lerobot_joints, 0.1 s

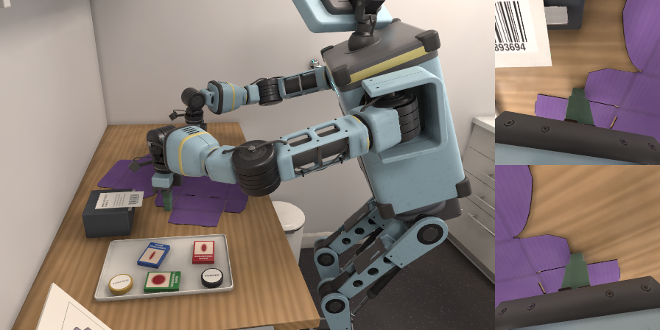R joints 91 20 -63 62 60 -94 35, 623 -189 812, -1 -1 -100, 0 -100 1, 0. L joints 97 24 -76 64 71 -88 39, 620 193 812, 0 1 -100, 0 -100 -1, 0. Torso joints 411. Base. Camera 334 1067 1409, 6 -89 -45, -100 -9 4
{"right_j1.pos": 90.9, "right_j2.pos": 20.2, "right_j3.pos": -63.1, "right_j4.pos": 61.9, "right_j5.pos": 60.5, "right_j6.pos": -93.9, "right_j7.pos": 34.9, "right_grip.pos": 0, "left_j1.pos": 96.6, "left_j2.pos": 23.8, "left_j3.pos": -76.0, "left_j4.pos": 64.2, "left_j5.pos": 70.7, "left_j6.pos": -87.7, "left_j7.pos": 38.8, "left_grip.pos": 0, "t1.pos": 410.8, "forward.pos": 0.0, "left.pos": 0.0, "turn_left.pos": 0.0}

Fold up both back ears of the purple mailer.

{"right_j1.pos": 90.8, "right_j2.pos": 21.6, "right_j3.pos": -59.8, "right_j4.pos": 64.1, "right_j5.pos": 63.9, "right_j6.pos": -93.9, "right_j7.pos": 34.2, "right_grip.pos": 0, "left_j1.pos": 96.3, "left_j2.pos": 23.4, "left_j3.pos": -75.8, "left_j4.pos": 64.0, "left_j5.pos": 71.0, "left_j6.pos": -86.9, "left_j7.pos": 38.7, "left_grip.pos": 0, "t1.pos": 410.6, "forward.pos": 0.0, "left.pos": 0.0, "turn_left.pos": 0.0}
